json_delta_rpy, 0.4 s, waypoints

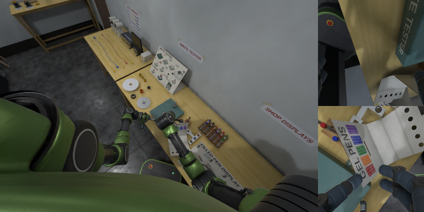R 424 3 198, 3 -22 -97, -100 -1 -2, 24, tips 0 -21 146, 12 20 147, -12 20 147. L 414 167 67, -19 -52 -83, 62 -72 30, 126, tips 0 75 145, 12 -74 147, -12 -74 147. Base. Camera 99 15 1020, 48 13 -87, 26 -97 0

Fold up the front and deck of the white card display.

{"right": {"position": {"x": -0.8, "y": 1.2, "z": 0.3}, "rotation": {"roll": -0.1, "pitch": -0.1, "yaw": 0.0}, "grip": 0.20, "thumb": {"thumb_x": 0.0, "thumb_y": 0.9, "thumb_z": -0.4}, "index": {"index_x": 0.0, "index_y": 0.3, "index_z": -0.4}, "middle": {"middle_x": 0.0, "middle_y": 0.0, "middle_z": 0.2}}, "left": {"position": {"x": -0.6, "y": 1.0, "z": 0.1}, "rotation": {"roll": -0.1, "pitch": 0.0, "yaw": 0.0}, "grip": 0.99, "thumb": {"thumb_x": 0.0, "thumb_y": -0.2, "thumb_z": 0.6}, "middle": {"middle_x": 0.0, "middle_y": 0.1, "middle_z": 0.0}}, "base": {"forward": 2.4, "left": -3.9, "turn_left": 0.9}}
